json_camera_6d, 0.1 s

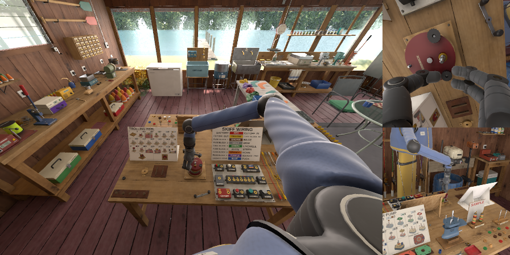R -10 282 965, 0 77 63, -39 58 -71, 20, tips 0 -22 158, 15 20 160, -15 21 160. Base. Camera 934, 0 -77 -63
{"arm": {"position": [-0.010, 0.282, 0.965], "rotation": [0.922, 0.242, -0.303, -0.388, 0.584, -0.713], "gripper": 0.020, "thumb": [0.000, -0.022, 0.158], "index": [0.015, 0.020, 0.160], "middle": [-0.015, 0.021, 0.160]}, "base": [0.000, 0.000, 0.000]}

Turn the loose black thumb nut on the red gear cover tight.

{"arm": {"position": [-0.011, 0.282, 0.966], "rotation": [1.000, -0.018, 0.015, 0.023, 0.632, -0.774], "gripper": 0.018, "thumb": [0.000, -0.020, 0.158], "index": [0.015, 0.020, 0.159], "middle": [-0.015, 0.019, 0.160]}, "base": [0.000, 0.000, 0.000]}
